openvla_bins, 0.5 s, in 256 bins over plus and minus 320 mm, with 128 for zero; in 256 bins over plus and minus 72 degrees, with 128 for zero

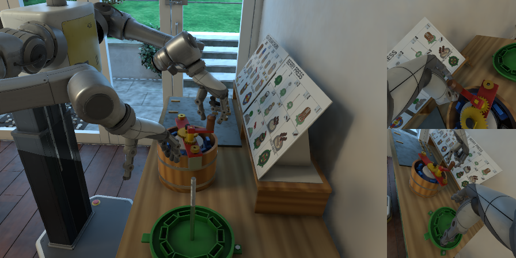R -107 82 671, -2 87 50, 78 -30 55, 104, tips 9 -10 133, 25 112 135, 6 113 135, -11 113 131. L 56 -34 885, -4 87 49, -94 -20 28, 21, tips 14 -24 134, 17 -77 135, 7 -46 80, -11 -43 71. Base. Camera 1463, 2 -87 -50

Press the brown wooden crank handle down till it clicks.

128 128 128 128 128 128 255 128 128 128 128 128 128 128 128 128 128 128 128 127 111 121 117 135 109 52 128 128 128 128 128 128 128 128 128 128 128 128 128 128 128
